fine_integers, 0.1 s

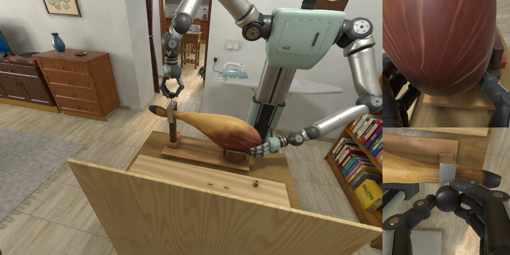R 448 -576 370, -1 -1 -100, 18 -98 1, 31, tips 0 -23 145, 23 17 146, 0 26 147, -23 18 146. L 442 -138 113, 24 -92 -31, -93 -13 -33, 83, tips 0 52 144, 23 -61 147, 0 -49 147, -23 -28 146. Base. Camera 1204 -298 746, -79 -18 -59, -25 97 4
44789,-57622,36984,31206,2832,-136,3086,0,-2255,14489,2303,1687,14586,0,2601,14721,-2303,1801,14566,44193,-13750,11338,14656,-16200,14031,8350,0,5181,14440,2303,-6070,14712,0,-4939,14684,-2303,-2836,14619,0,0,0

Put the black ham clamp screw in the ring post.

44818,-57662,35841,31203,2833,-114,1603,0,-1755,14389,2303,1687,14486,0,1701,14521,-2303,1726,14572,44178,-13842,11472,14652,-16174,14057,6865,0,4089,14432,2303,-5604,14771,0,-4366,14692,-2303,-2680,14594,2,1,0
